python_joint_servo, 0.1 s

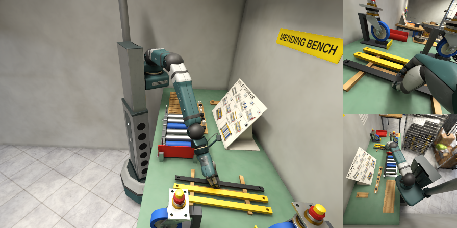R joints 95 76 61 -5 45, 23 -768 22, 40 -34 -85, -64 -77 1, 7, tips 15 31 124, 16 61 125, 6 43 72. Torso joints 750. Base. Camera -392 -1094 654, 41 75 -52, 88 -47 2
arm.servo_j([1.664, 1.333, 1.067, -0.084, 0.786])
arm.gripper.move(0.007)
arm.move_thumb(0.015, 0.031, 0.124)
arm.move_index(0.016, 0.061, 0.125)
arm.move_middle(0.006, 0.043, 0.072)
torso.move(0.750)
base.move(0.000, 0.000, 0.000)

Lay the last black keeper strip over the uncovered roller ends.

arm.servo_j([1.664, 1.317, 1.080, -0.081, 0.786])
arm.gripper.move(0.000)
arm.move_thumb(0.016, 0.039, 0.122)
arm.move_index(0.017, 0.053, 0.123)
arm.move_middle(0.006, 0.043, 0.069)
